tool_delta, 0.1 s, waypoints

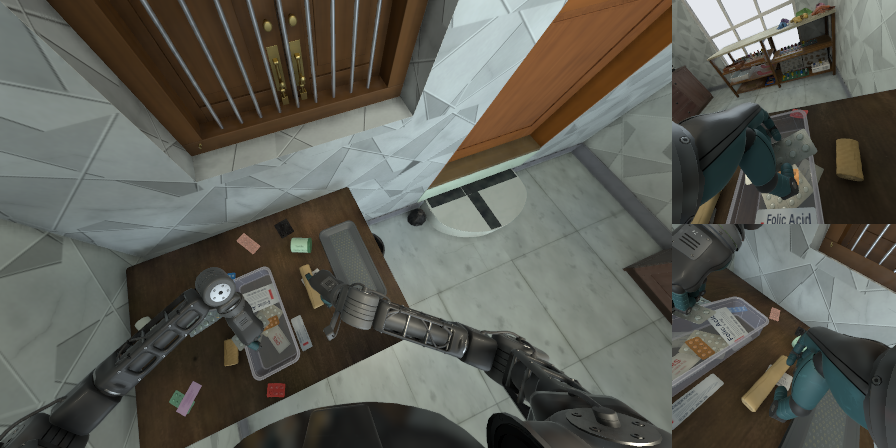R -53 721 55, -14 98 -13, -64 1 77, 23, tips 17 20 106, 17 73 108, 6 43 74, -10 40 66. L -257 734 -58, -17 97 -15, -69 -2 72, 25, tips 16 -19 107, 16 -75 108, 6 -44 68, -10 -41 60. Base. Head -6 69. Camera 1604, 0 93 36, 100 0 0

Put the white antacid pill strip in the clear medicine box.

R500500501500500500501t500500501i500500500m500500500r500500499 L496473498496500518498t500498500i500502499m500500500r500501501 B500500500 E500500
